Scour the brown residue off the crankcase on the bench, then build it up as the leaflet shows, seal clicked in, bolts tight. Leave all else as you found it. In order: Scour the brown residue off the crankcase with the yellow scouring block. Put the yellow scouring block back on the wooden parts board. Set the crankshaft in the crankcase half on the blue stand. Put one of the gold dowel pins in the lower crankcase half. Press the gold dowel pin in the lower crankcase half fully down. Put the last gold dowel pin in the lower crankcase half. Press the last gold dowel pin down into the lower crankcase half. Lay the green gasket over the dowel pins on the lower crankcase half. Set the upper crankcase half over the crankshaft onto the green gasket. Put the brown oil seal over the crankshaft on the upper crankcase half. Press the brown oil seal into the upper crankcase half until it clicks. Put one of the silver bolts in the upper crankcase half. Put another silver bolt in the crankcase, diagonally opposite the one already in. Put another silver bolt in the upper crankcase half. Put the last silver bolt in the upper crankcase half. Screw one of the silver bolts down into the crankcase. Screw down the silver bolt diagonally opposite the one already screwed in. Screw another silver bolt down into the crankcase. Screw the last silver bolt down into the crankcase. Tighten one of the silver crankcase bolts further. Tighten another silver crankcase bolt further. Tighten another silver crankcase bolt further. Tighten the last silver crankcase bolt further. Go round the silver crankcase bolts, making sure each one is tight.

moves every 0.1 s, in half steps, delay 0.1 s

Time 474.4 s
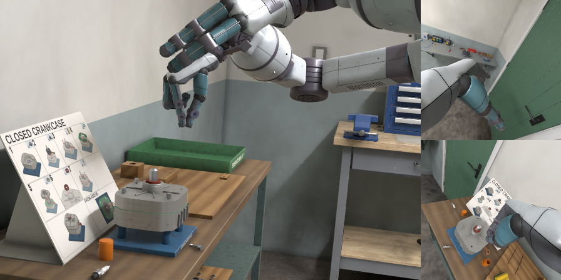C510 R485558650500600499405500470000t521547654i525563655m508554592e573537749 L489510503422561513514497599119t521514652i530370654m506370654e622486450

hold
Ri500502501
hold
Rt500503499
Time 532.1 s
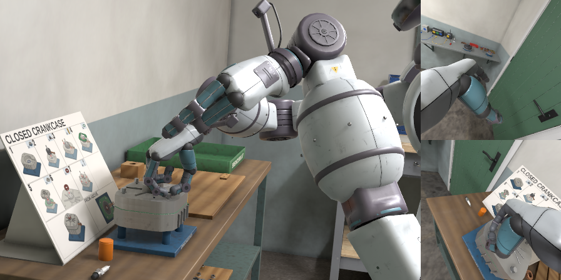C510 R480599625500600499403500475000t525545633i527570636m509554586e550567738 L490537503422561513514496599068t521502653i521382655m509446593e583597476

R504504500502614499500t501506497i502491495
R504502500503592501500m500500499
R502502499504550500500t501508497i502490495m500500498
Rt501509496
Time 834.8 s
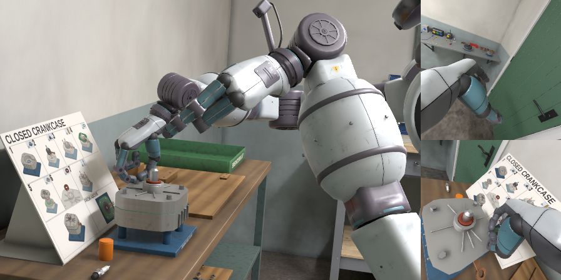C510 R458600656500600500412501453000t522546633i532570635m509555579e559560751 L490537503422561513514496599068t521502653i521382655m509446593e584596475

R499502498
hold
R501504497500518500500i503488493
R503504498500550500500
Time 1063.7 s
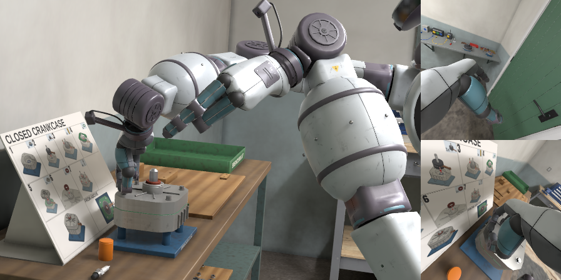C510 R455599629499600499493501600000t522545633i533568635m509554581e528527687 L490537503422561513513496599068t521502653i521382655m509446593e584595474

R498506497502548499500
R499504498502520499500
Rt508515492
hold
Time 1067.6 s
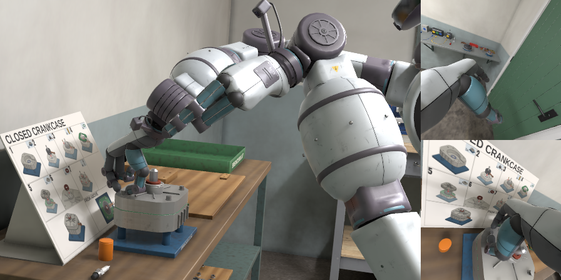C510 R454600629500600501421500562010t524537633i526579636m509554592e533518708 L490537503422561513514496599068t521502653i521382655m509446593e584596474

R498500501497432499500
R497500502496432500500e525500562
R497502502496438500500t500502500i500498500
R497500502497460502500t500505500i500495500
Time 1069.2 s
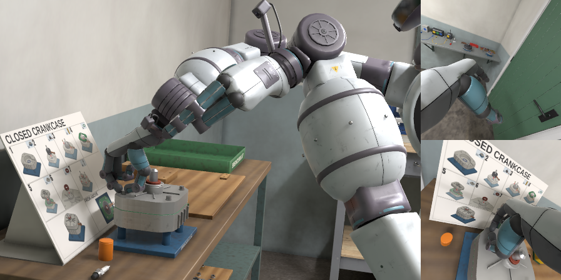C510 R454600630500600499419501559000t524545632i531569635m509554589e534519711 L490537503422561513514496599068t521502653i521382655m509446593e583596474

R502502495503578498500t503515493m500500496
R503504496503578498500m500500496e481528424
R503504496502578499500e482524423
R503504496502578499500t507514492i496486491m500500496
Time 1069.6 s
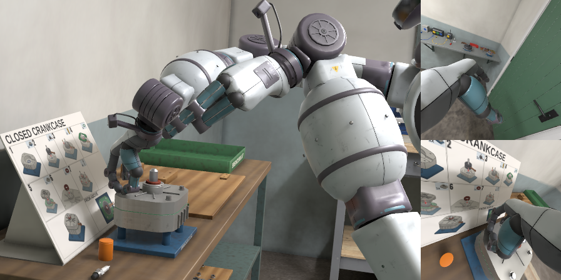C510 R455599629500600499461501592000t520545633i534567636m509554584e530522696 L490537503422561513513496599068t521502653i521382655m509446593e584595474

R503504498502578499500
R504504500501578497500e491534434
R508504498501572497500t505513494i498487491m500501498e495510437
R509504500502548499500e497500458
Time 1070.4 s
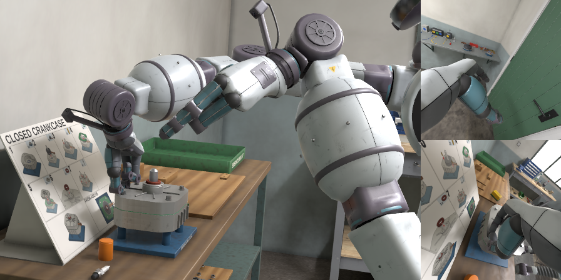C510 R453600629500600500535500594000t522544633i529561631m509555579e527528676 L489537503422561513514496599068t521502653i521382655m509446593e584595474

R504496500500500500500
hold
Rt505517492i502492496m500501500
hold
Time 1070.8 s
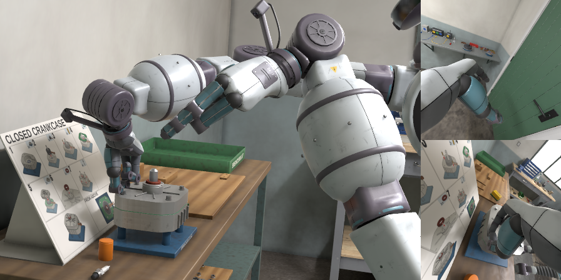C510 R453600629501600499535500594000t522545633i529561632m509555579e527528675 L490537503422561513514496599068t521502653i521382655m509446593e584595474

R501498502t504518492i502490495
hold
Ri502489494
Rt505519491
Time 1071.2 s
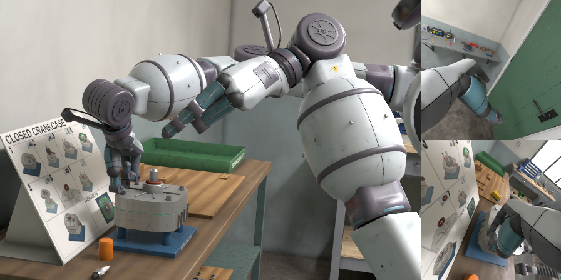C510 R453599628500600500535500594000t522546633i529561633m509556579e527528675 L490537503422561513514496599068t521502653i521382655m509446593e584595474

Rt505518491
R501500502i502489492
hold
Rt504517490
Ri503490492
Rt504515491i503492493
Rt503506495i501501497m500500502
Rt502494499i499514501m500499508
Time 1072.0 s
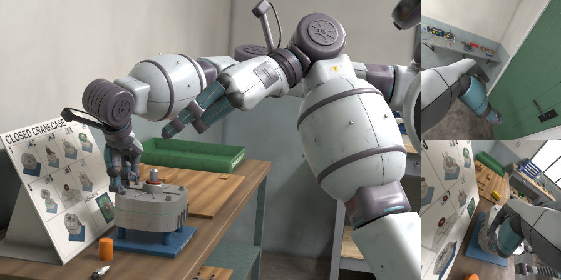C510 R453599628500600500535500594000t522547633i529561633m509556579e527528675 L490537503422561513514496599068t521502653i521382655m509446593e584595474

Rt502487501i498521503m500499512
Rt501486502m500499510
Rt501492501m499500507
Rt500499500i499502500
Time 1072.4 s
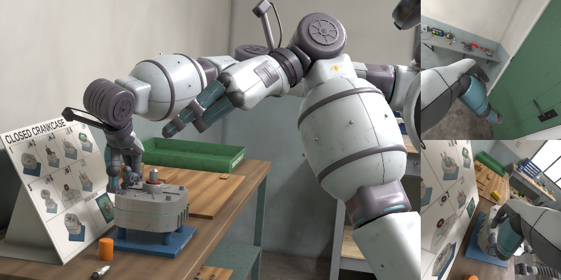C510 R453599629500600500535500594013t523535634i527581636m509554591e527528675 L490537503422561513514496599068t521502653i521382655m509446593e584595475

Ri500499500
Rt500502500
Ri500498500
hold
hold
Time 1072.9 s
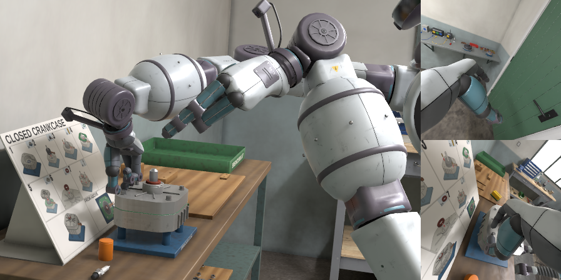C510 R453599629500600500535500594011t524536634i526580636m508554593e527528675 L490537503422561513514496599068t521502653i521382655m509446593e584595474

hold
Rt500501500
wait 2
R508502498
R514502497500496500500
R512504498500472500500e500500530
R504500500500448500500e503500546
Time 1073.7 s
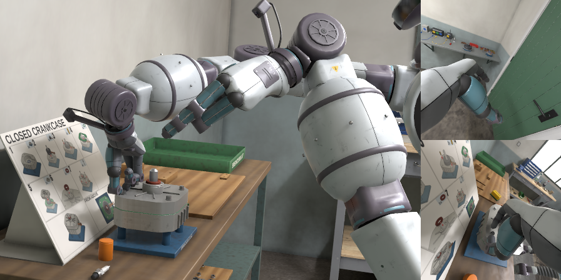C510 R454600628500600500534500594010t524537634i526580636m508554593e527528677 L490537503422561513514496599068t521502653i521382655m509446593e584595474

R499500503500434500500
R499500503498432501500e507462553
R499500503498432501500
R500498504498434501500
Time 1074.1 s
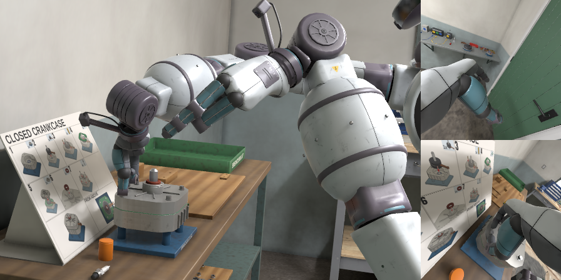C510 R455600628500600500493500600010t524537634i526580636m508554593e528525686 L490537503422561513514496599068t521502653i521382655m509446593e584595475

R499502503500434500500e513474561
R497500504498432501500e515484567
R499500503498432501500
R499498503498432501500
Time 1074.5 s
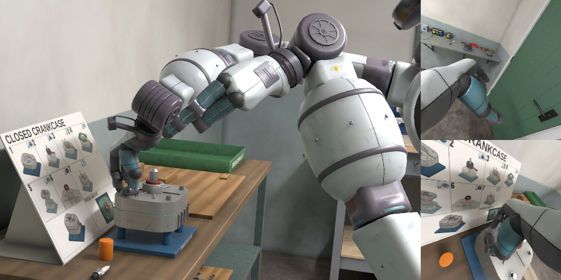C510 R454600629501600500448500585010t524537634i526580636m508554593e530519698 L490537503422561513514496599068t521502653i521382655m509446593e584596475

R498498501498432501500
R497500502498432501500e523496570
R497500502497434502500
R497500502496434500500e525498566
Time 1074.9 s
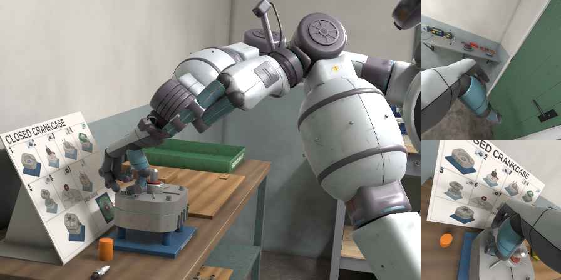C510 R454600629500600501414500552010t524537634i526580636m508554593e534518712 L490537503422561513514496599068t521502653i521382655m509446593e584596475

R498502501497432499500
R497500502498436501500t500501500i500498500
R498500501498460501500t500504500i500495500e516508537
hold
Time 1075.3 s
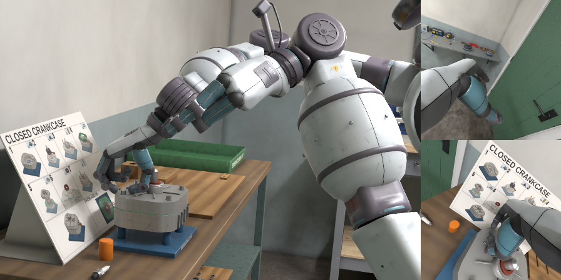C510 R454600629500600501400500507010t524537634i526580636m508554593e539519723 L490537503422561513514496599068t521502653i521382655m509446593e584596475

R499500498497500499500t500504500i500495500
Ri501495500
R498502501t500503500i501495500
R499502503500508500500t500503500i501495500
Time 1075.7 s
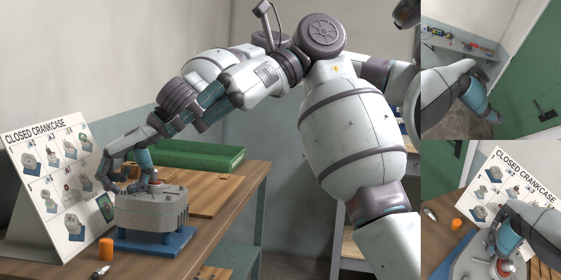C510 R454600629500600500400500501003t524541634i527574636m508554593e540519725 L490537503422561513514496599068t521502653i521382655m509446593e584595475

R501500502500532500500t500504500i500495500e489496476
R502500499500560500500t500502498i500497498m500500499e480490452
R503502496500574500500t501507495i501492494m501500496
R503500496502578499500t502513492i503487491e473496426
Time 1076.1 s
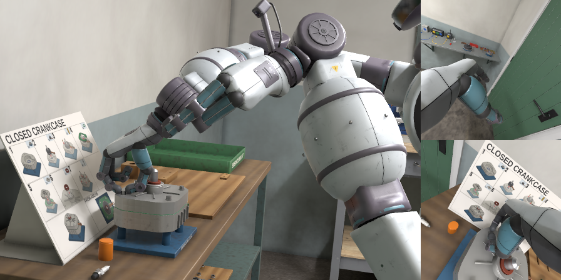C510 R454600630500600499402500522000t524543634i527571637m508554593e538518721 L490537503422561513514496599068t521502653i521382655m509446593e584595474

R503502498502578499500t502513493i502488493m500500496
R503502498502578499500t503514494i503486493m500500496
R503502496502578499500m500500496e475518422
R502504495503578498500m500500496
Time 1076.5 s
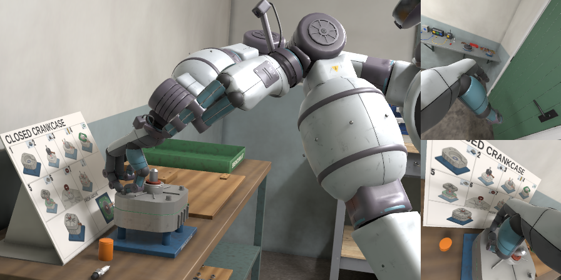C510 R454599629500600498428501569000t523544632i528569635m509555588e533520708 L490537503422561513514496599068t521502653i521382655m509446593e584595475

R499504494503578498500t503515493m500500496e479524418
R499504494503578498500
R497504495502578499500t506515493i497487492m500500496
R497504495501578497500
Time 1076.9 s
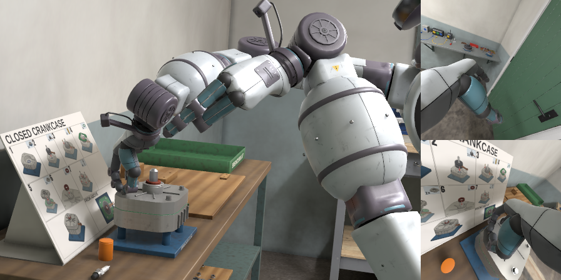C510 R455599629499600499474501596000t521545633i534568635m509555583e529524693 L490537503422561513513496599068t521502653i521382655m509446593e584595474

R497504495501578497500e491530427
R498506497501574497500t505515493i494489494m500501498e495502429
R502504499502548499500
hold
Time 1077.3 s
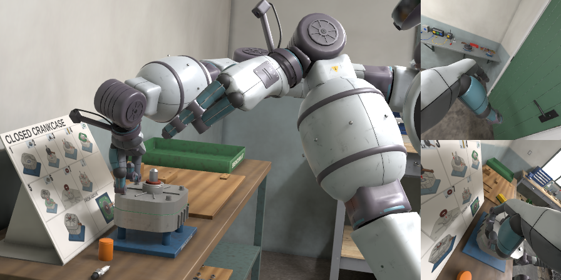C510 R454599628500600499526501596000t522548632i534565634m509555580e527529679 L490537503422561513513496599068t521502653i521382655m509446593e584595474

Ri501489494
hold
hold
R504496500500500500500
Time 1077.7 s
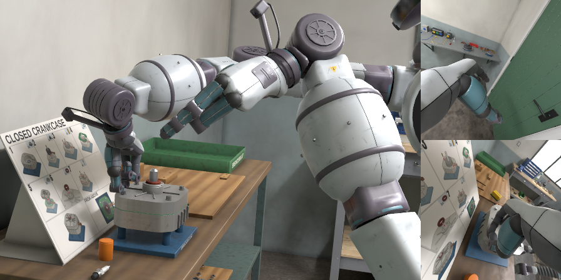C510 R453599628500600499535501594000t521546633i529561633m509556579e527529676 L489537503422561513514496599068t521502653i521382655m509446593e584595474

hold
R504498500t505518492i502489493
hold
R503498501
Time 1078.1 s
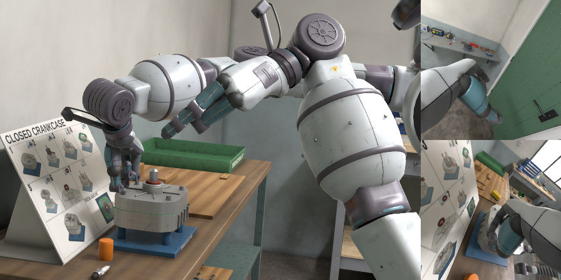C510 R453599628500600500535500594000t521547633i529561634m509556579e527529675 L490537503422561513514496599068t521502653i521382655m509446593e584595474

hold
Rt506518491i503487491
Rt506517491i503488491
Rt506516491i503489491
Rt505514492i503491493m500500501
Rt504504496i501502497m500500502
Rt503492499i499515500m500500507
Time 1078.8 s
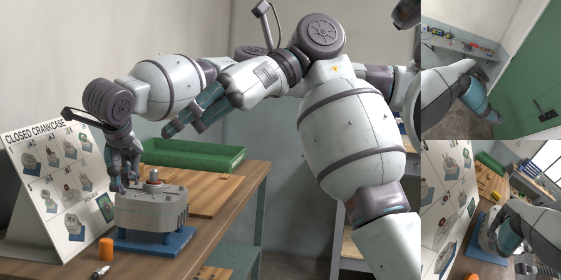C510 R453599628500600500535500594000t521548633i528561634m509556579e527529675 L490537503422561513514496599068t521502653i521382655m509446593e584595474

Rt502487501i498520502m500499508
Rt502486502i498519503m500500507
Rt500493501i498510502m500500507
Rt500499500i499501500m500499506
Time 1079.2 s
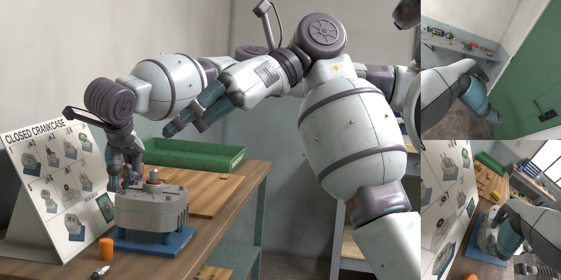C510 R453598629500600500535500594013t524535633i527582635m509555588e527529676 L490537503422561513514496599068t521502653i521382655m509446593e584595474

Ri500498500
Rt500501500
R500500500i500498500
Rt501501500i500499500
Ri500499500
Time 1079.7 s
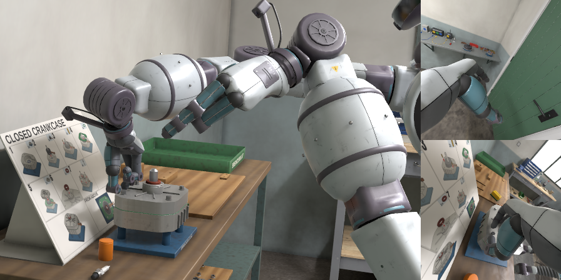C510 R453599628500600499535501594011t524536633i526580635m509554593e527529676 L490537503422561513514496599068t521502653i521382655m509446593e584595474

hold
Rt500501500
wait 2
R506504499
R510506497500496500500
R508506498500472500500
R503502501500448500500e502496545
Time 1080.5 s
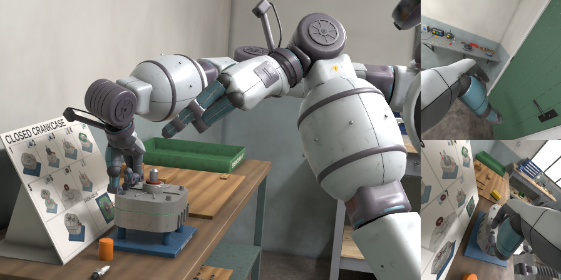C510 R454599628500600499534500594010t524537633i526580635m509554593e527529676 L490537503422561513514496599068t521502653i521382655m509446593e584595474

R502500503500436500500
R502500503500432500500e508474560
R500498504498432501500e510450554
R499498503498432501500
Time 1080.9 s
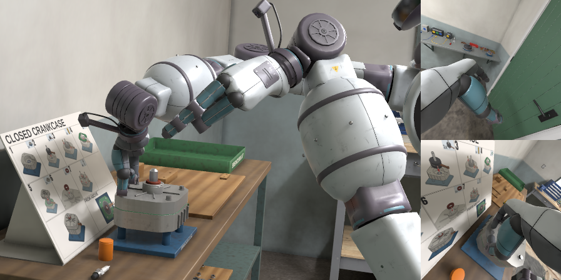C510 R454600628500600500494500600010t524537633i526580635m509554593e528526686 L490537503422561513514496599068t521502653i521382655m509446593e584596474

R499500503498432501500
R501502502498432501500
R497500504498434501500
R497498504498434501500
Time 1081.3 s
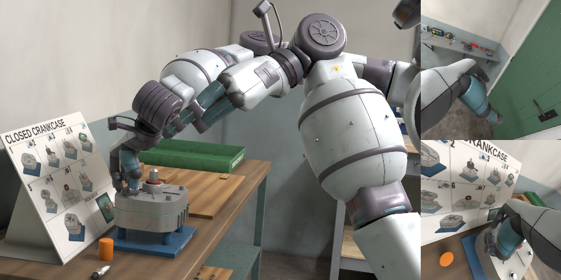C510 R454600629500600500448500585010t524537633i526580635m509554593e530519698 L490537503422561513514496599068t521502653i521382655m509446593e584596475

R499500503498432501500
R499500503498432501500
R498500501497432499500e524496567
R497500502497432499500
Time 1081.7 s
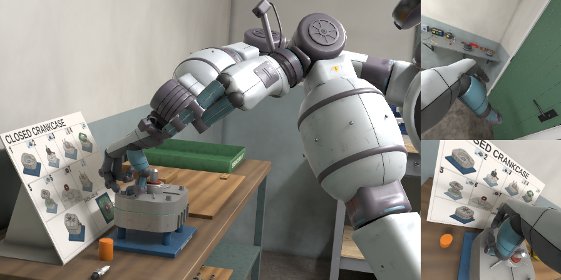C510 R454600629500600501414500552009t524537633i526580635m509554593e534518712 L490537503422561513514496599068t521502653i521382655m509446593e584596475

R498500501496432500500
R497500502497438502500t500501500i500498500e524510560
R497500502497460502500t500504500i500495500
R498502501497486499500
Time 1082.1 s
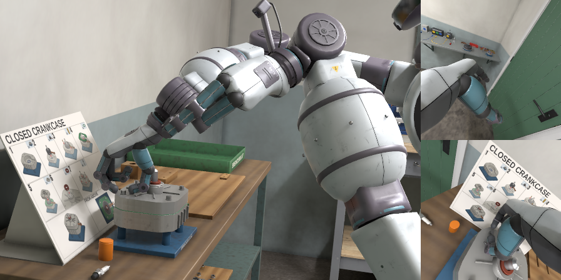C510 R454600629500600501400500507009t524537633i526579635m509554593e539518724 L490537503422561513514496599068t521502653i521382655m509446593e584596474

Rt500504500i500495500
R500502500i501495500
R498500501500504500500t500503500i501495500
R499500503500508500500t500503500i501495500
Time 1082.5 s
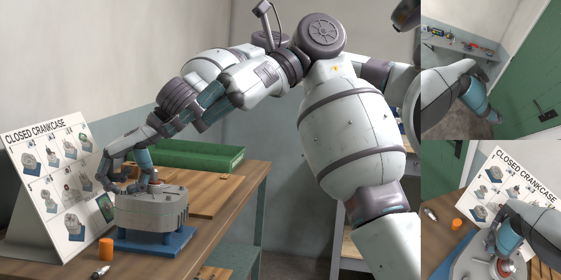C510 R454600629500600500400500501002t524541633i527573636m509554593e540519725 L490537503422561513514496599068t521502653i521382655m509446593e583596474

R501500502500532500500t500504500i500500499
R502502499500558500500t500502498i500497498e480494452
R503502496500574500500t501507495i501492495m500500497
R501500497502578499500t502512493i503486493m500499496e472496424
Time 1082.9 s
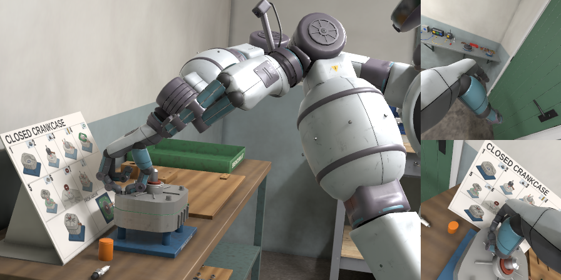C510 R454600630500600499402501522000t524544633i527571635m509554593e538519721 L490537503422561513514496599068t521502653i521382655m509446593e583595474

R503506496502578499500t502513494
R503504496503578498500t502514494i502487493m500500496e472510417
R502506495502578499500i501486493m500500496
R500506496503578498500t504514493m500500496e477520417
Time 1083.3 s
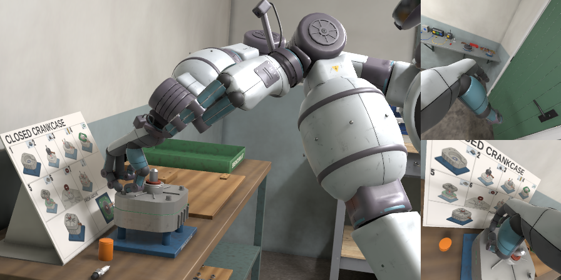C510 R454599629500600498427501569000t523544632i529569635m509553588e533519707 L490537503422561513514496599068t521502653i521382655m509446593e584595474

R500506496503578498500m500500496
R501506493503578498500e484530422
R499506494502578499500t507515492m500500496
R499506494502578499500
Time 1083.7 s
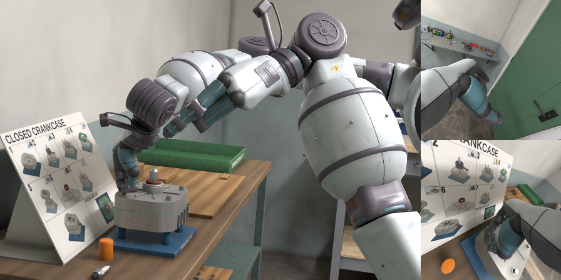C510 R455599629500600499473501596000t520544633i528568635m509554583e529524693 L490537503422561513513496599068t521502653i521382655m509446593e584595474

R498508492501578497500m500501497e491534427
R498508492501574497500e496506427
R496506493502548499500e498494446
R497506495502520499500t506515493m500502499e499498473
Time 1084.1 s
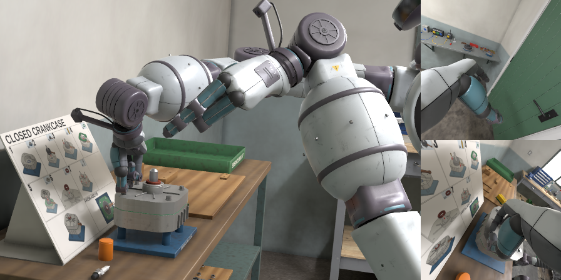C510 R455599629500600499526501597000t521544632i527569636m509554580e527529680 L490537503422561513513496599068t521502653i521382655m509446593e584595474

hold
hold
hold
R497502499
